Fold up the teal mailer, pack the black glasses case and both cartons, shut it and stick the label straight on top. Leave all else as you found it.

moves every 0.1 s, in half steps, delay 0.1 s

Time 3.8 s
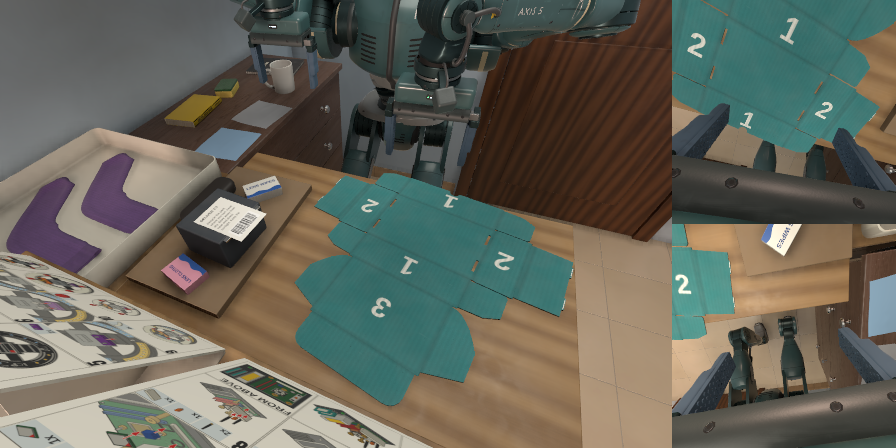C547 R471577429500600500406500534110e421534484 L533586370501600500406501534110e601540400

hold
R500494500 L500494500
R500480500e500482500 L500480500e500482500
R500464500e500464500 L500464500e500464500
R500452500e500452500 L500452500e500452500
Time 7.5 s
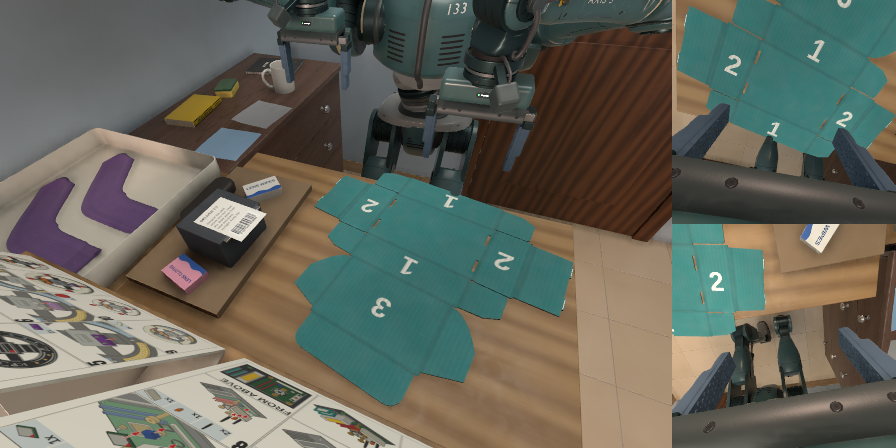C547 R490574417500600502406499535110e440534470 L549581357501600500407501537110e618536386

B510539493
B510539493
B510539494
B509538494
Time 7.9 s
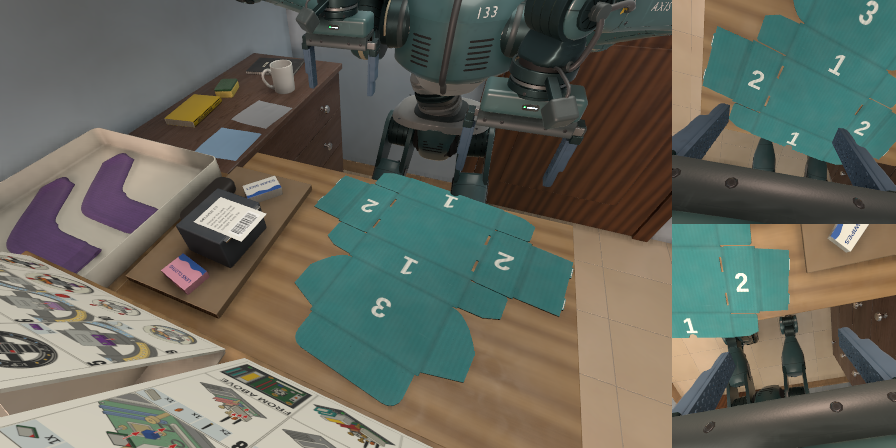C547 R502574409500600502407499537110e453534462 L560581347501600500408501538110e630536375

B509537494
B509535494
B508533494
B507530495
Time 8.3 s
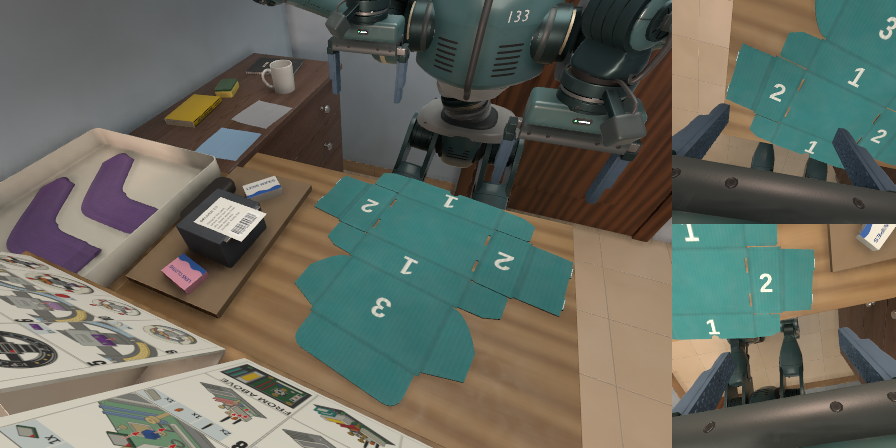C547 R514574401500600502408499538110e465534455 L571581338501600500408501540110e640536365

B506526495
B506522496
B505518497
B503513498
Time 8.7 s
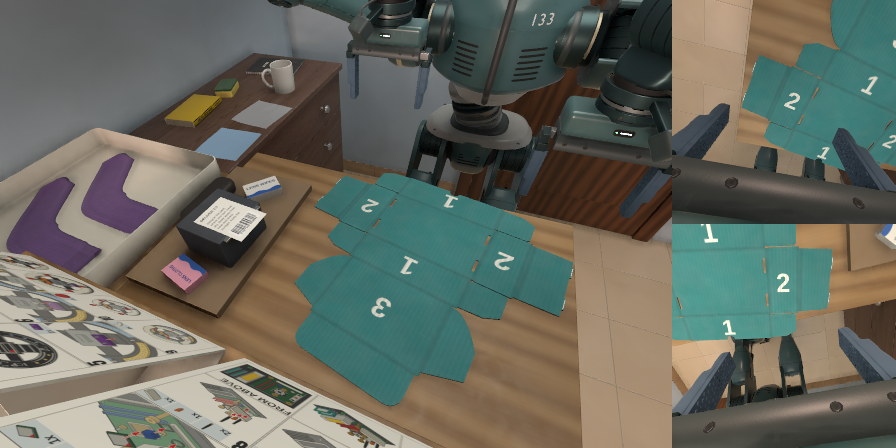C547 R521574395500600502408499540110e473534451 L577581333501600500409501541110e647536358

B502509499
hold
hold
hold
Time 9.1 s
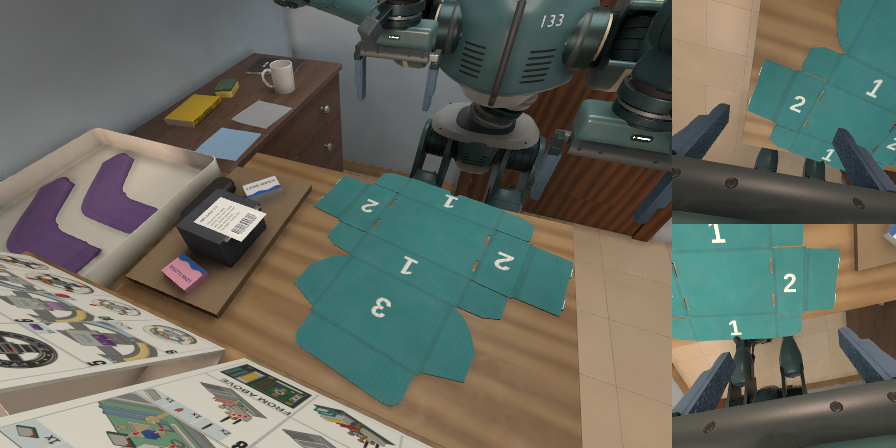C547 R522574394500600502408499540110e475534450 L579581331501600500409500541110e649536356

hold
R500500500
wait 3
R500500497
R496504492498500499500
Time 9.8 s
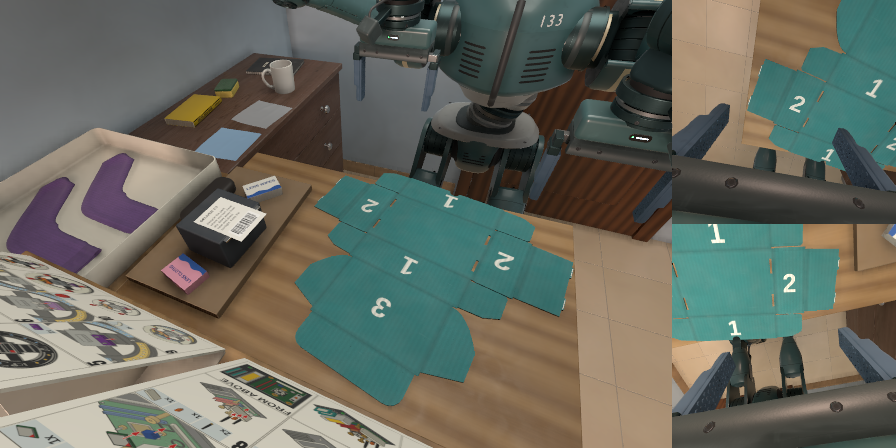C547 R522574394500600502408499540110e475534450 L578581331501600500409501541110e649536356

R490510483e494520491
R484518474497500498500e490540483
R477524467495502497500e487552481
R469530461493504495500e487562481
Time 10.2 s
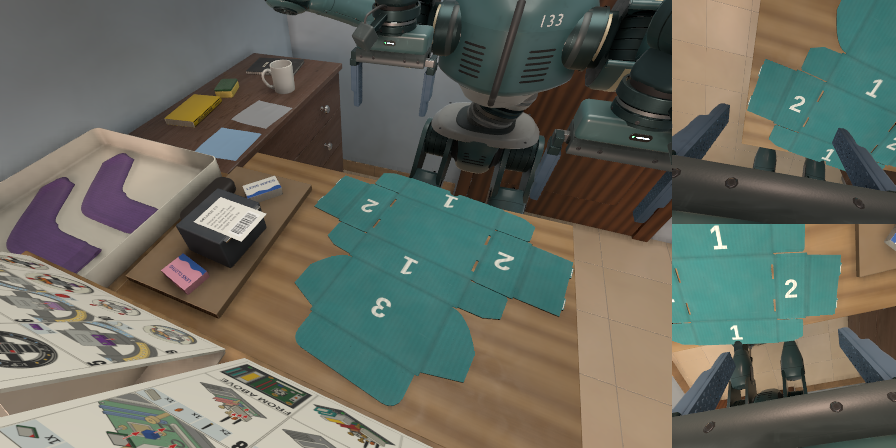C547 R520576390501600500408501539110e473541447 L578581331501600500409501541110e649535356

R461538461493506495500e487568484
R454546461495510497500e489576485
R451550466497512498500e491576489
R450554470498514496500e492570497
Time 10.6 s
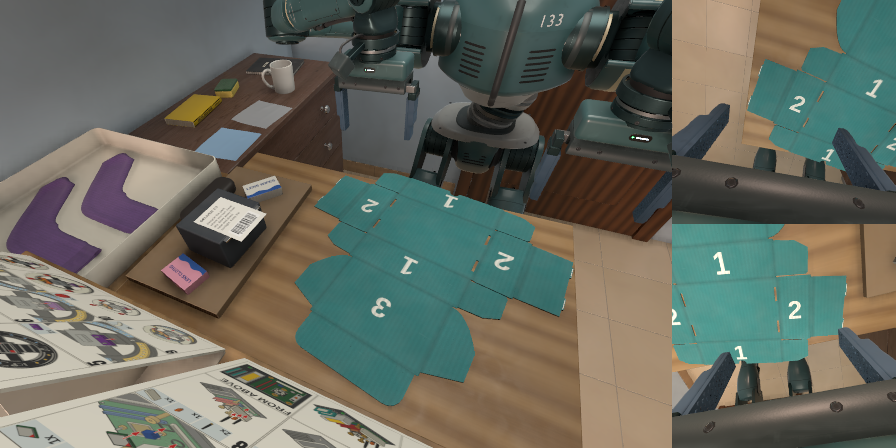C547 R512584382504600496411506544110e471556444 L578581331501600500409501541110e649535356

R447556478500514497500e494568501
R450552485501514498500e498564503 Le502502501
R458546490503512500500e498554506
R468536497503510500500e499536504
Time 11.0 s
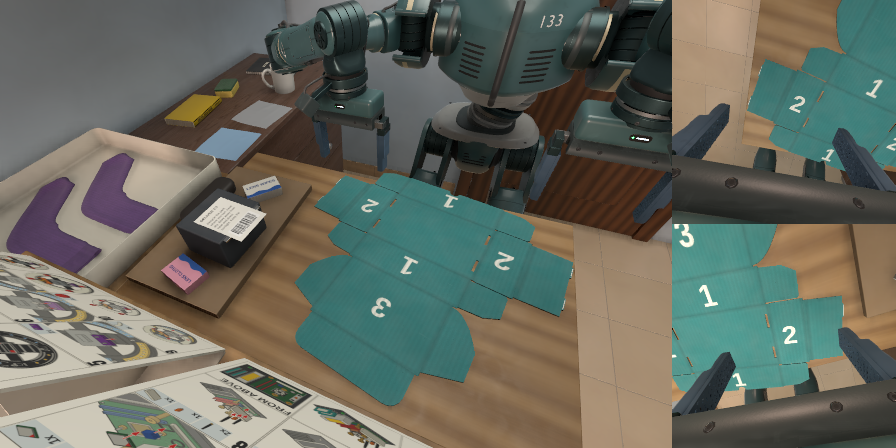C547 R502595377506600496415507553110e470569444 L578581331501600500409501541110e649536356

R478524500500508500500e500524503
R490512500
hold
hold
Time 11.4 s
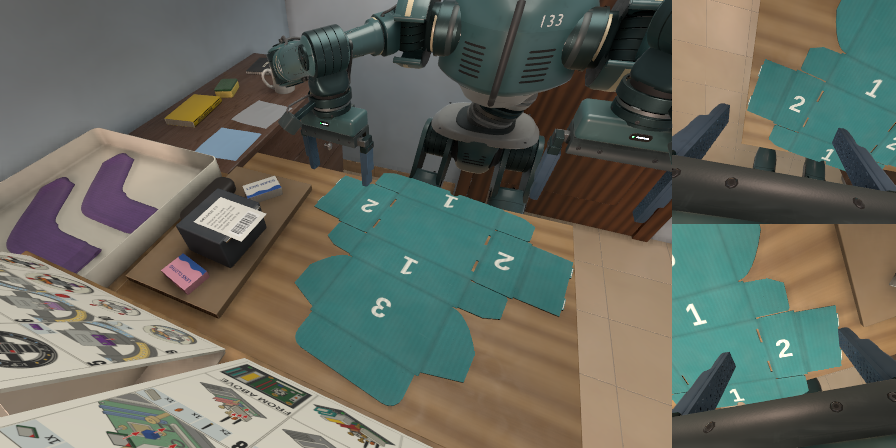C547 R498600377506600496418507557110e470572445 L578581331501600500409501541110e649535356

hold
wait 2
L496502499499502502500
L488504499498508506500
L481508499498512510500
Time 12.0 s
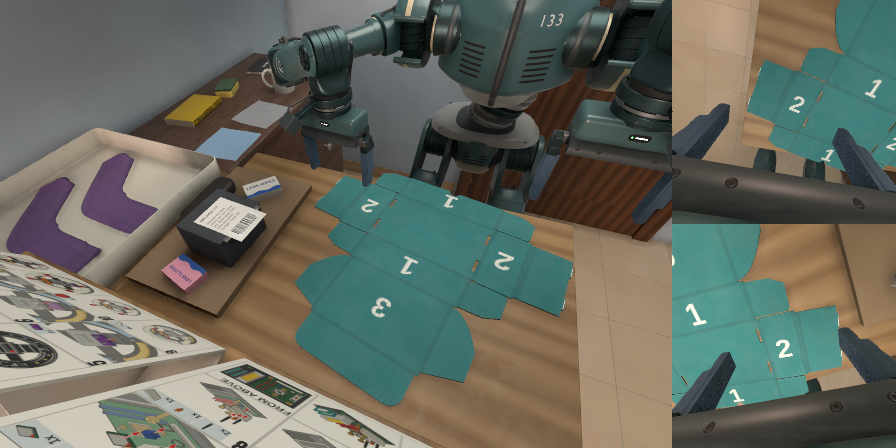C547 R498600377506600496418507556110e470572445 L577582331499600500410499543110e649536356

L473510496497518515500
L465510498495522518500
L458512497494526523500
L451510497492530526500
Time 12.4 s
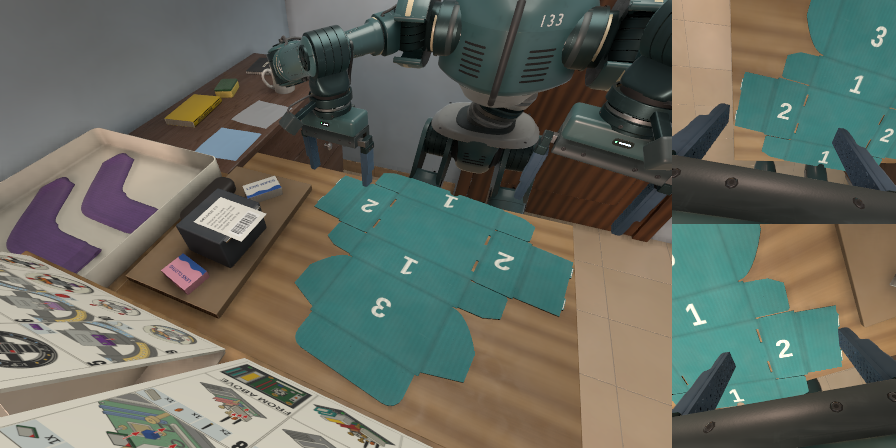C547 R498600377506600496418507556110e470572445 L570584331486599497418490557110e649539355

L446508497488536531500
L440504499485538536500
L435498499481540538500
L431490498476544542500e510544490
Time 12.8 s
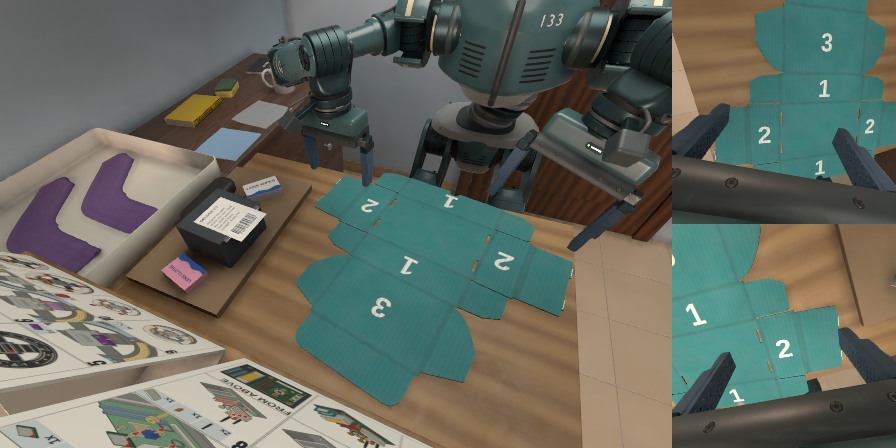C547 R498600377506600496418507556110e470572445 L558585330462592495440480578110e651545353

L431480498471544545500e510548490
L432470499466544549500e513548492
L434458500459542552500e516550494
L440448499450540555500
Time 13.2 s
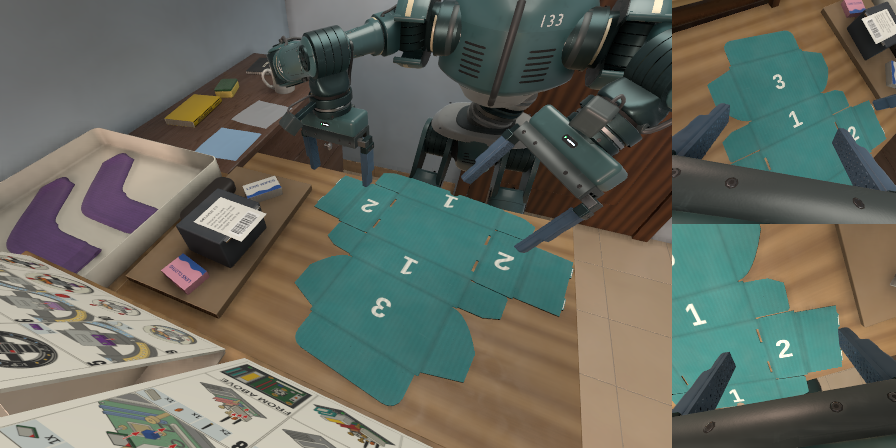C547 R498600377506600496418507556110e470572445 L544579330431572492475487596110e653555351

L446438497440538555500
L453432494428534555500e511554498
Re500500500 L460432494416528551500e507562500
L468436497405522549500e503566502
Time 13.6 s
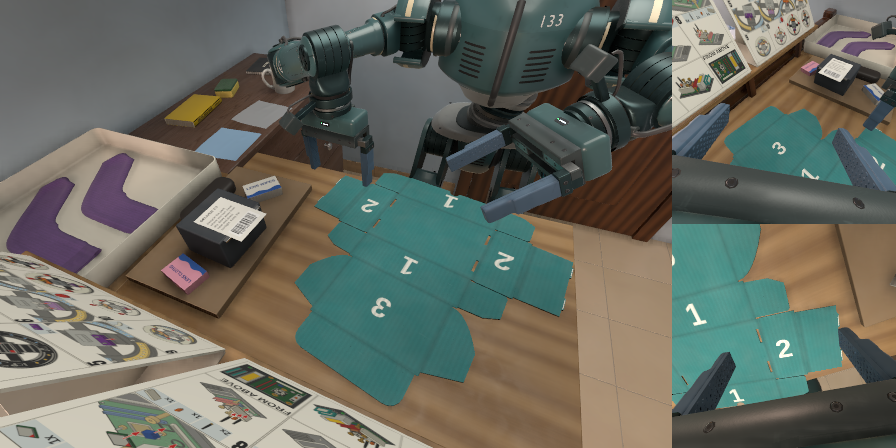C547 R498600377506600496418507556110e470572445 L534566329407535485497532595110e656566351

L474438506394518548500e499562504
L480440518390512545500e494558505
L487440530396504545500e491552506
L495444543409502544500
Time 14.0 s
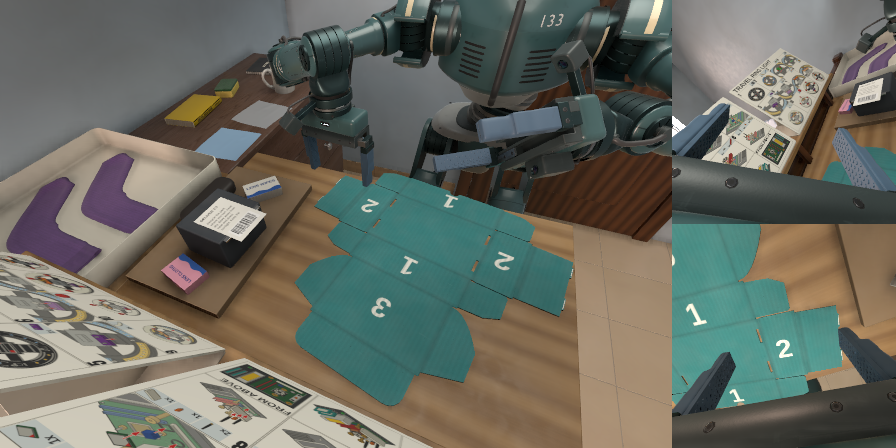C547 R498600377506600496418507556110e470572445 L529553332402490484484586548110e655578352

L499450558418506541500
L502460570425512538500
L504474586429518536500e488518504
L508492601428522533500e482522505
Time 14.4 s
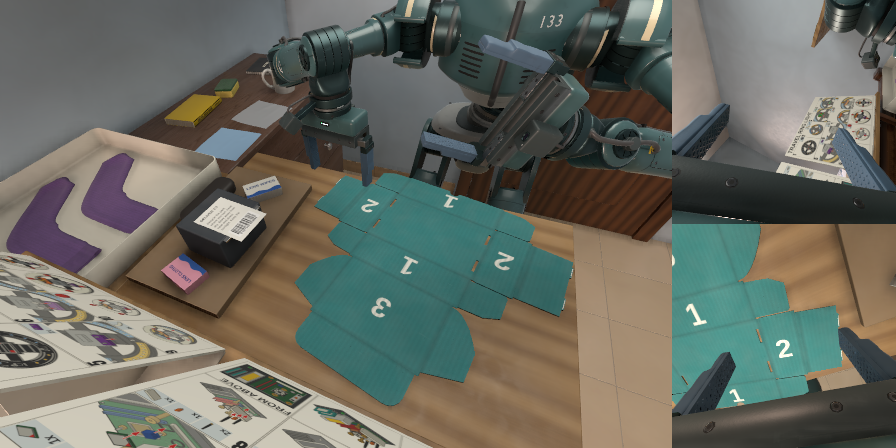C547 R498599377506600496418507557110e470572445 L529544346408460506460592498110e652584353

L512512613426526529500e482522505
L515528618421528526500e482512502
L518542622412526524500e481500499
L519554616401524526500e481488496
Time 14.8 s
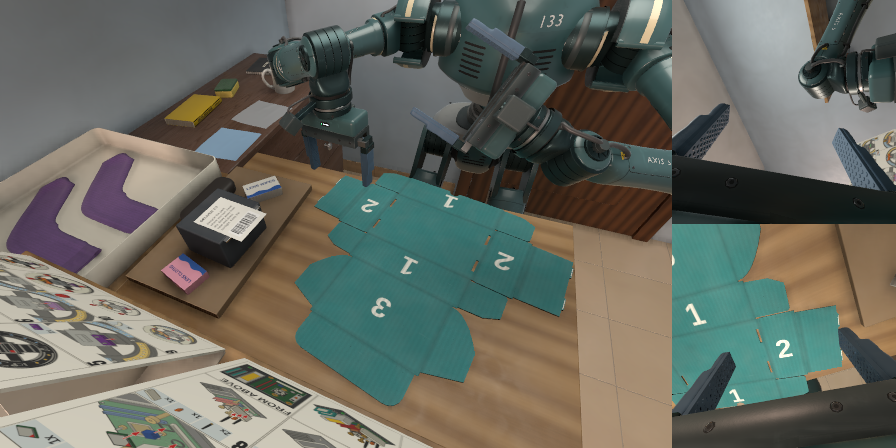C547 R498600377506600496418507556110e470572445 L532549370422459547440570460110e649587354

L522566605392524529500e477478494
L522576588385524532500e479470492
L522586569384526534500
L524594546388530532500
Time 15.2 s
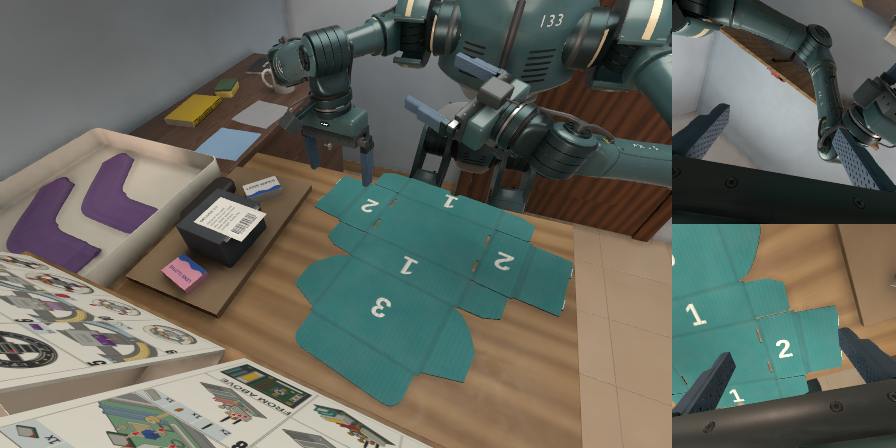C547 R498600377506600496418507556110e470572445 L537564389438496579421510439110e644581352

L527598521393534528500
L528598498398538524500
L530592477404540519500
L530584460412542512500e480464498
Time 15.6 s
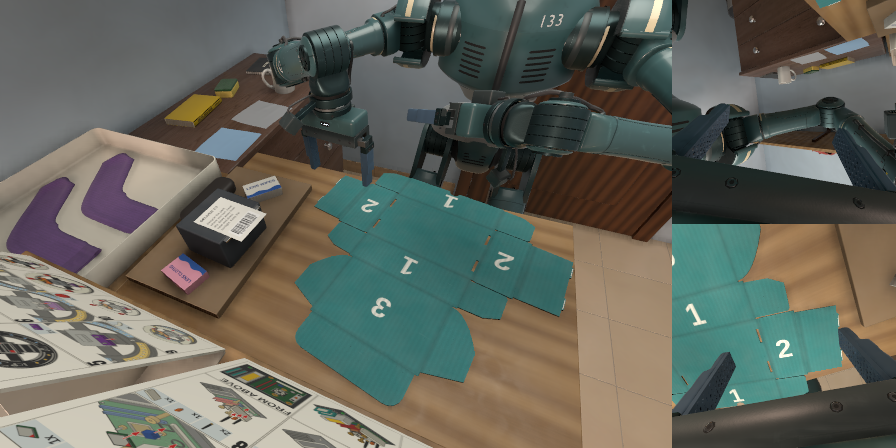C547 R498600377506600496418507556110e470572445 L543584390456546577412460474110e641573351

L532572447418542506500e481466499
Re501502498 L531560438426540502500e486468500
L531546431432538499500e488466499
R500500500 L530536428439534494500e487472501
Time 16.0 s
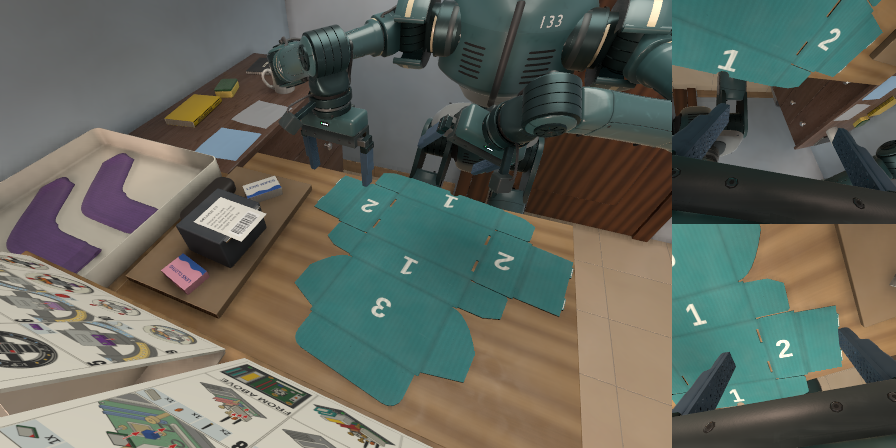C547 R498599377506600496418507557110e470572445 L549597378474582552413457524110e637566351

L529526427444532490500e489472502
L526514431449528489500e489474502
L526506438456524489500e492480501
L523500443464520489500e496478502
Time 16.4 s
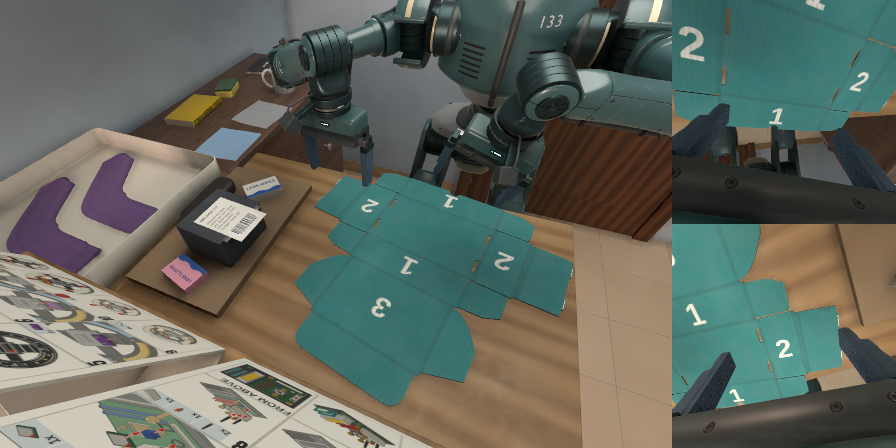C547 R498599377506600496418507556110e470572445 L555601364489597522419478554110e635561351

L520498450469518488500e496482502
L517494458474514489500e496484502
L513494468480510491500e499490502
L512496476486508492500e494494501
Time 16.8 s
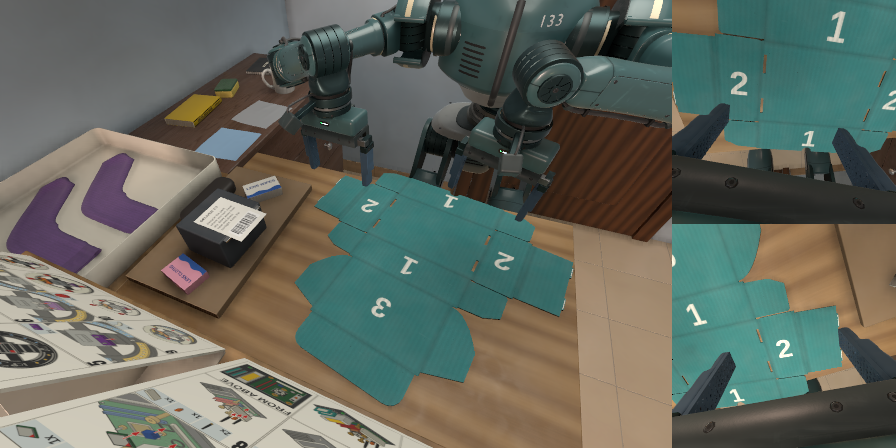C547 R498599377506600496418507556110e470573445 L559600355498600504425496565110e634558352

L506496485491506496500
hold
hold
hold
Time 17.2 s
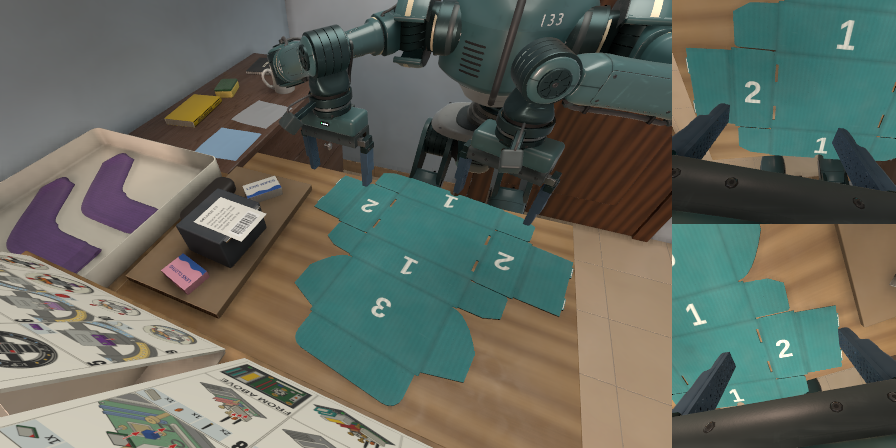C547 R498599377506600496418507556110e470572445 L560600353500600500426500568110e634557352

R498542486500500500460e499498502 L490540500500500500500
R497582473500500500460e501508498 L482580502500502500500
R494604467500500500460e507526490 L476604503498504499500
R496600468500500500468 L476596503498504499500
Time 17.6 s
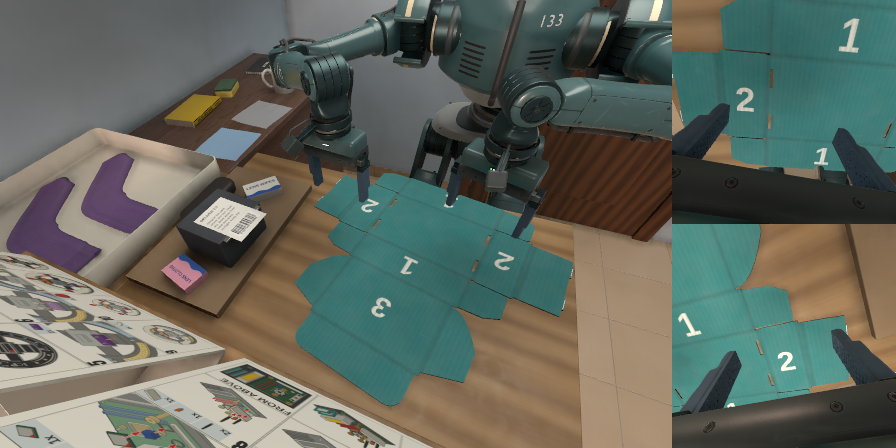C547 R497613373506600496418507557088e470574444 L557613353500600500427500569110e632564352

R498584474 L482580505
R498560482 L486558502500502500500
R500532490 L492530501
hold
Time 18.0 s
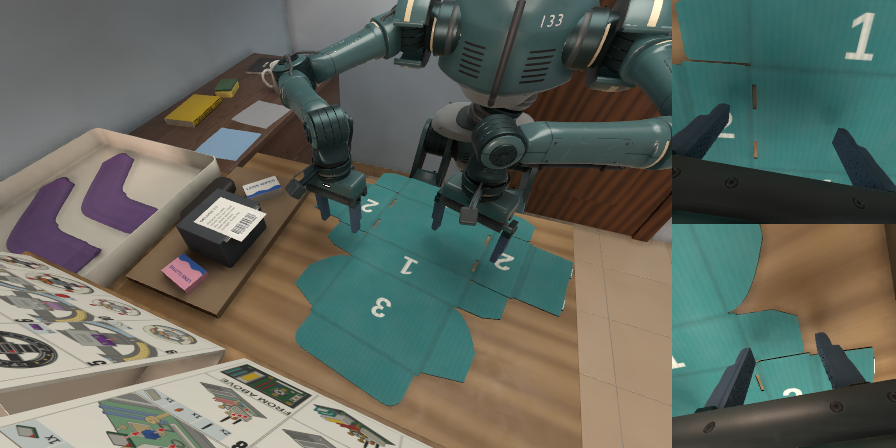C547 R497626368506600496418507556065e472580442 L554626354501600499429501570110e629570352

hold
hold
L501500498
R500502500 L500504500
R501516498 L499518502
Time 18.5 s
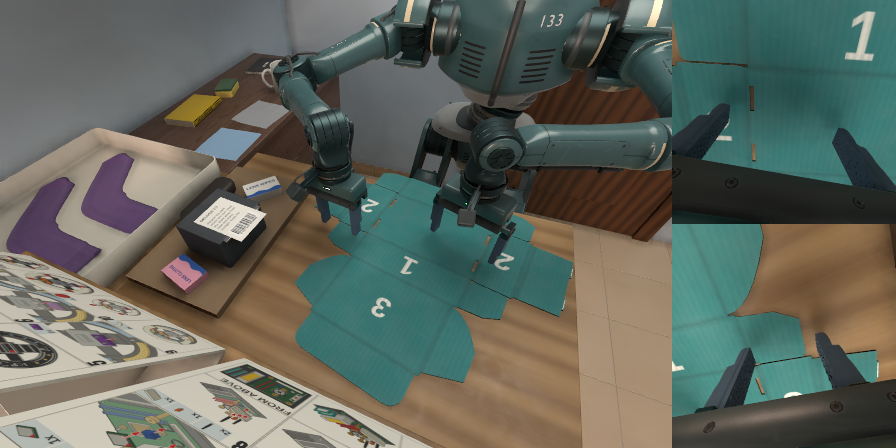C547 R497626368506600496418507556065e472580442 L554626354501600499428501570110e629570352

R504530498500498500500 L499534502
R505530496 L500540500
R508520496 L500536500
R513510492 L500524500
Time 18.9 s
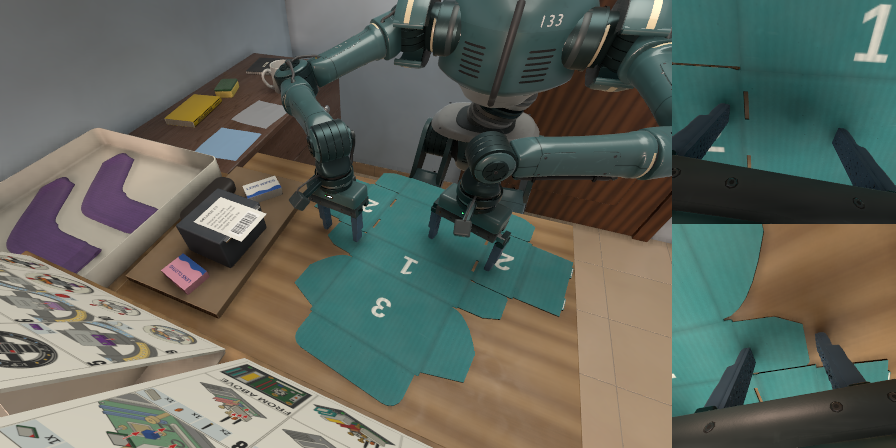C547 R498631368506600496417507556065e473582442 L554631354500600499429500570109e629573353

R518506488 L500528500
R516504487
R511498491
R507488493498500496500
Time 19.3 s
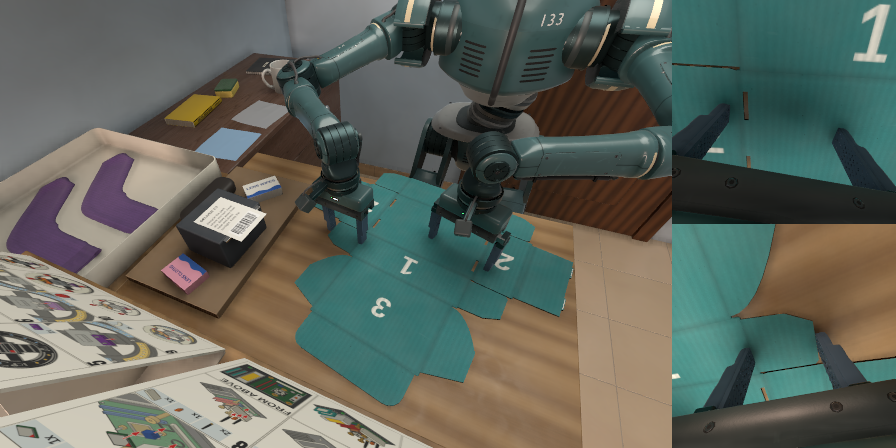C547 R500631367505600496417506556066e474582440 L554631354500600499429500570109e629573353

R510474490497500493500
R514460488494500488500
R519454484490498483500
R525454481484498477500
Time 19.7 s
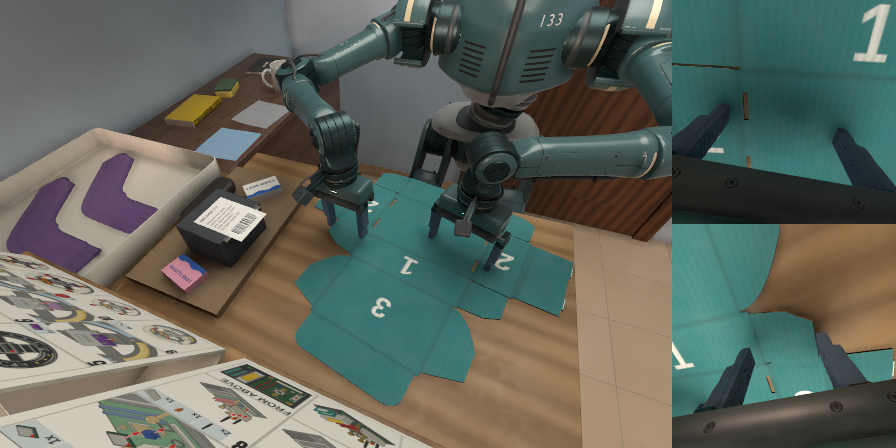C547 R501624366510599493418512556066e473580440 L554631354500600499429500570109e629573353

R530460477481500472500
R534474475479500471500
R537490472481498472500
R542508468483498476500
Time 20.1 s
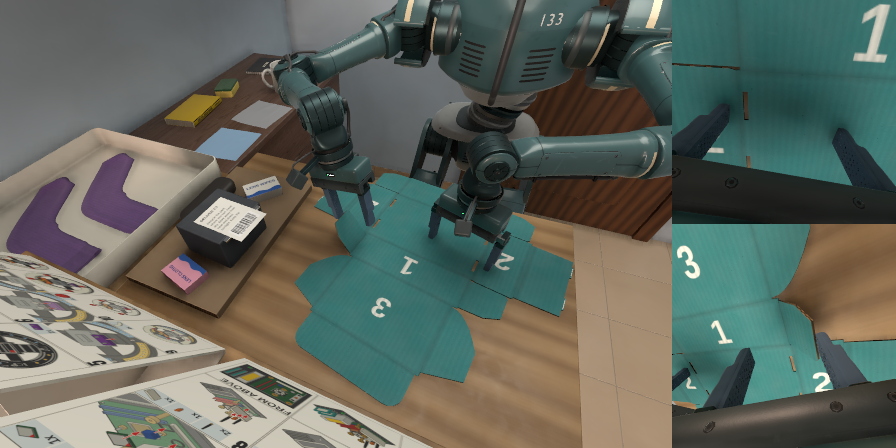C547 R505615363526595482422532554066e472580444 L554631354500600499429500570109e629573353

R547522464487498481500
R551528462493498485500
R551536462
R548552463501498496500
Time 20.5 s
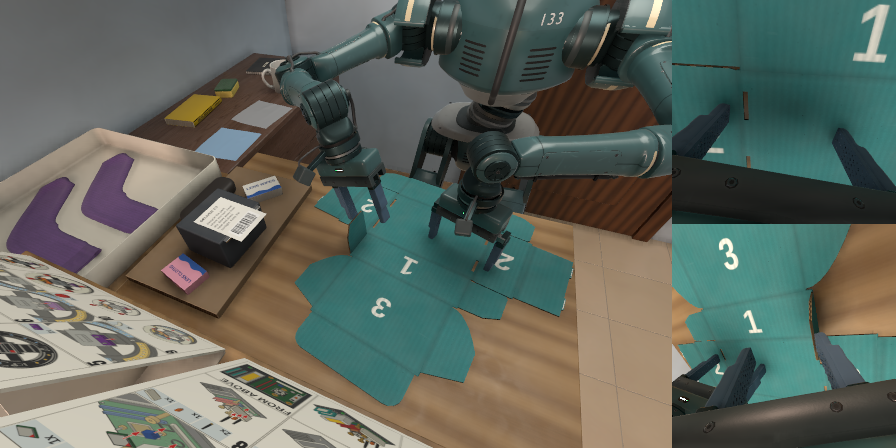C547 R514612357533592477424540551063e474580439 L554631354499600499429500570109e629573353

R542566468503498502500
R535556471502500504500
R528536478501500506500
R517536485504500505500
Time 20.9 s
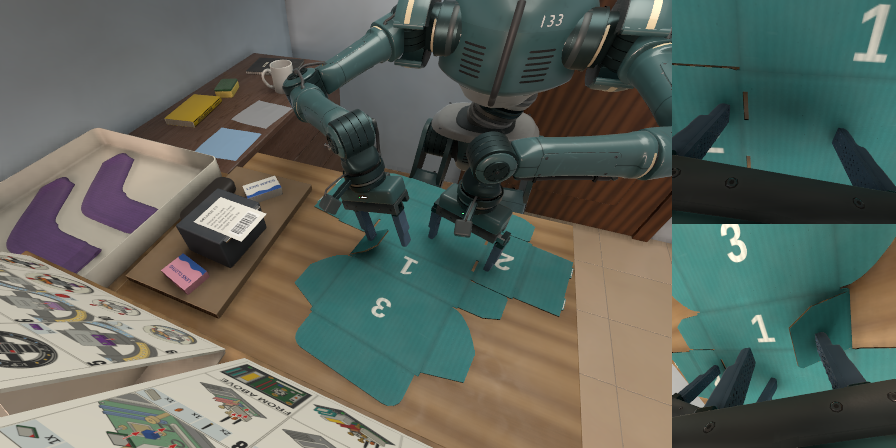C547 R521622352530593480423536552065e479584433 L554631354500600499429500570109e629573353

R509526494505500506515
R498476513505506503500
R491430538506514502500
R482430571512532501500 L500524500
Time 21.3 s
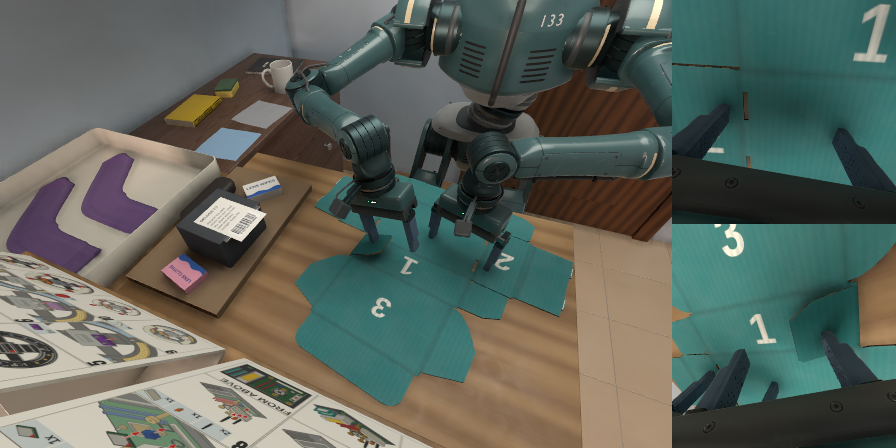C547 R522619356526595482424531557080e478582433 L554631354500600499429500570109e629573353

R485458595517550500500 L501520498
R496482597520560499500 L514518490
R511492586518564498500 L529518479
R533504564513564499500 L543518469
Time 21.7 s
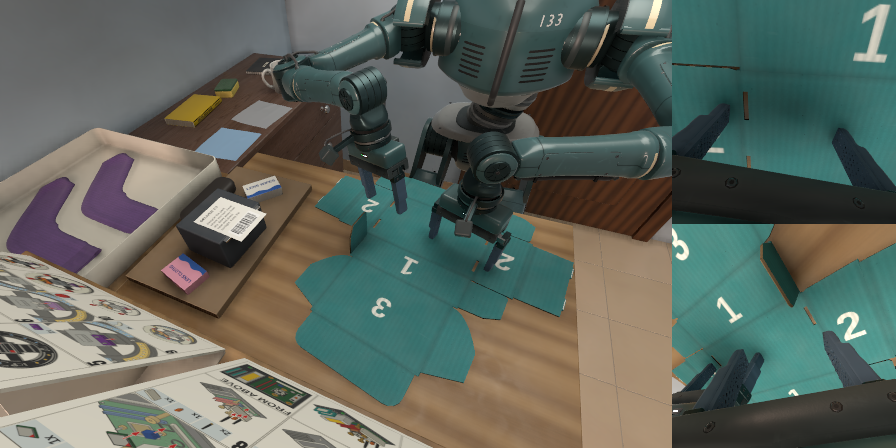C547 R521613375520597485453523585080e471579444 L555631353500600499429500570110e631573352

R550510547508564499500 L546518469
R559516538507564497500 L540518474
R560516537507566497500 L531520480
R561516535507566497500 L518532488498500496500
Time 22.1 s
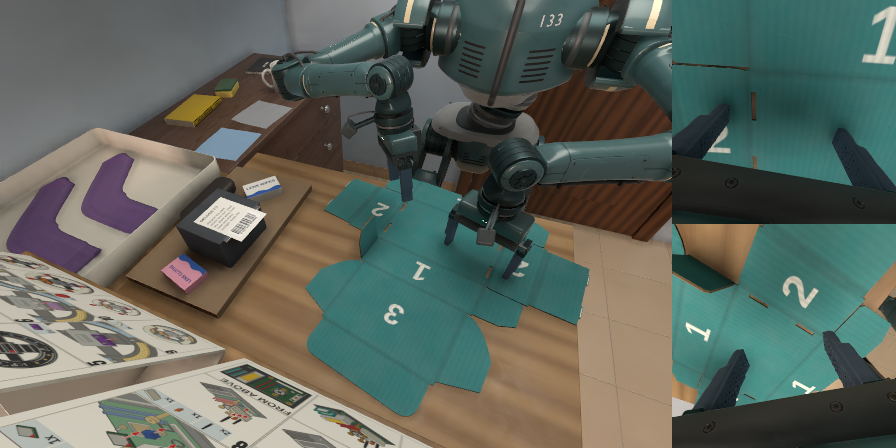C547 R532615385513597482496518598080e472581444 L561631348500600499429500570110e637573351

R564520535504566498500 L509542494497500493500
R573532531497564500500 L508544496
R579544526492562501500 L508544496
R571542518489552502500 L508544496496500492500
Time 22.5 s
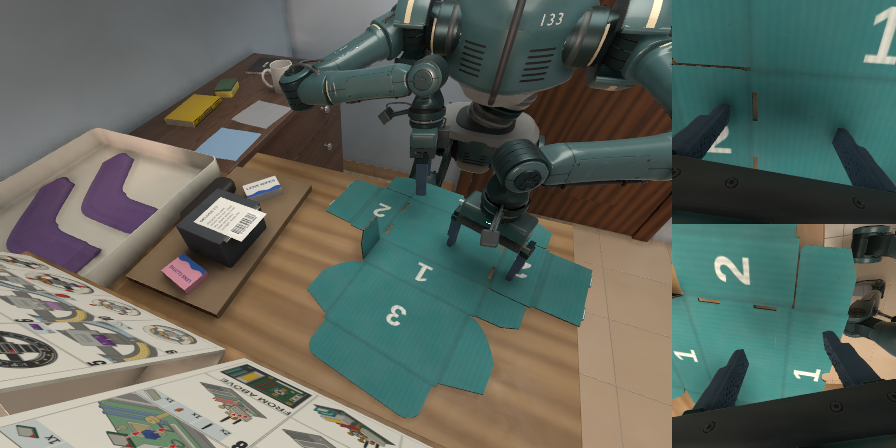C547 R547621392504597477539520590080e478586435 L562631348500600499429500570110e637573351

R554534511491538503500e540516450
R528520505494520501500
hold
R498502496501502498500
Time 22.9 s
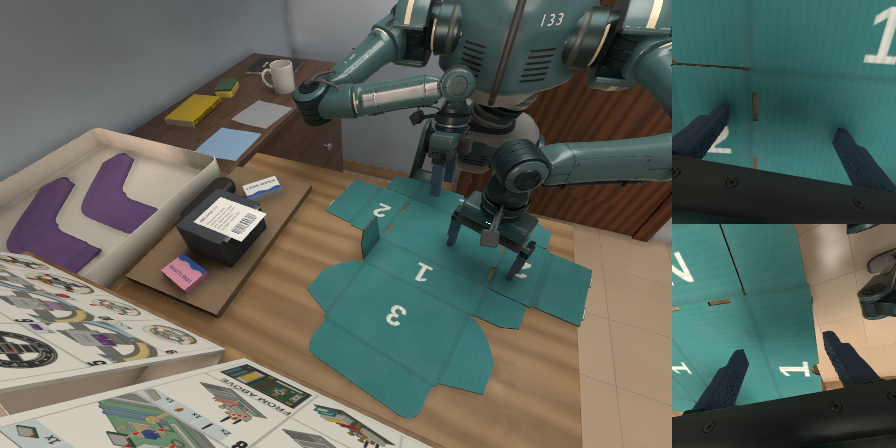C547 R554625395499596472554525580080e483588428 L562631348500600499429500570110e637573351

hold
R498504496
R500520497502502501500
R500534500502504501500
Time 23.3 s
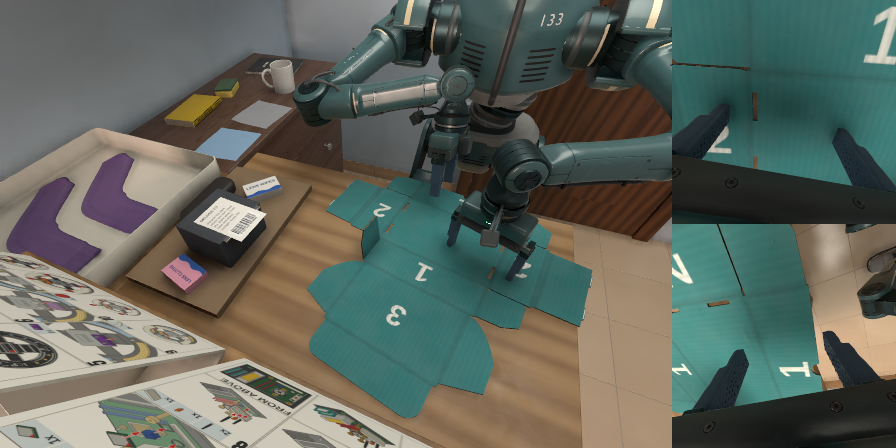C547 R554626395498596472555524580080e484589429 L562631348500600499429500570110e637573351

R498536496
R494526491
R489514485
R485502480
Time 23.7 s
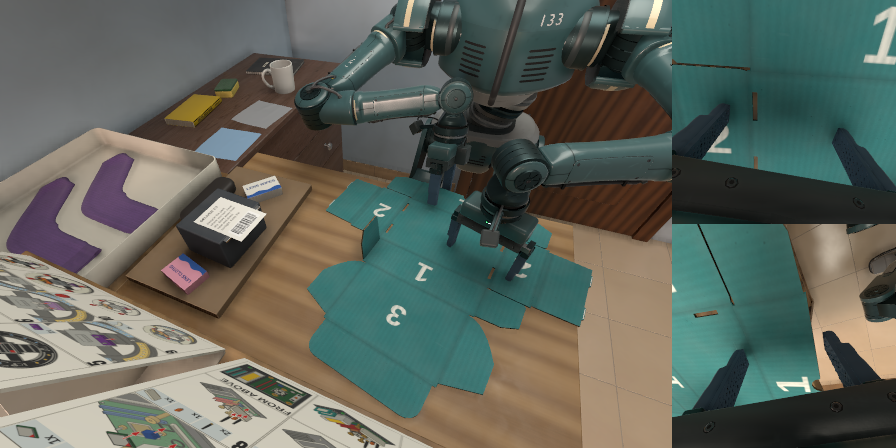C547 R553631394498596473556524579080e483591430 L562631348500600499429500570110e637573351

R487488481
R490474486
R488464482498500499500
R484458477495500497500
